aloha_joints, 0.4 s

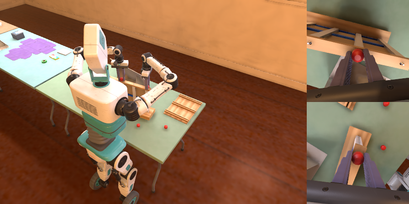R joints 104 19 -92 88 103 -93 -41, 465 -50 309, 0 0 -100, -94 -34 0, 27. L joints 101 44 -87 108 101 -97 95, 428 181 310, 0 -1 -100, -51 86 -1, 28. Torso joints 394. Base. Camera -609 -839 1334, 62 42 -66, 57 -82 1
[1.761, 0.769, -1.517, 1.877, 1.760, -1.699, 1.666, 0.22, 1.812, 0.331, -1.610, 1.538, 1.800, -1.617, -0.713, 0.21, 0.394, 0.000, 0.000, 0.000]

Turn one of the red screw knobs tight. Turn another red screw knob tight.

[1.730, 0.764, -1.476, 1.870, 1.750, -1.727, 0.792, 0.00, 1.860, 0.330, -1.672, 1.540, 1.847, -1.573, 0.190, 0.00, 0.393, 0.000, 0.000, 0.000]
